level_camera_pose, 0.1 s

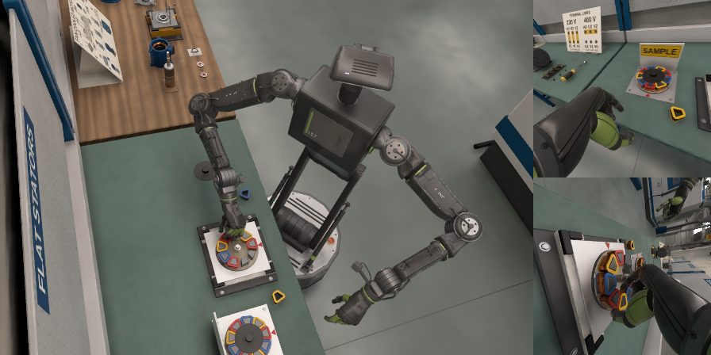R 43 1475 678, -35 85 -40, 77 1 -64, 26, tips 15 19 124, 15 75 125, 6 45 63, -11 43 56, -22 42 50. L 389 1408 402, -37 90 21, 49 0 87, 29, tips 15 -16 125, 15 -77 125, 6 -43 74, -10 -40 66, -21 -39 60. Base. Camera 1551, 11 84 53, 99 -12 0
R511869420465585460577501436026t500500500i500500500m500500500r500500500l500500500 L597852350463590521549500587029t500500500i500500500m500500500r500500500l500500500 B500500500

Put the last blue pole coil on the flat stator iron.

R513863429470585457584502445028t500499500i500501500m500499508r501497505l500498505
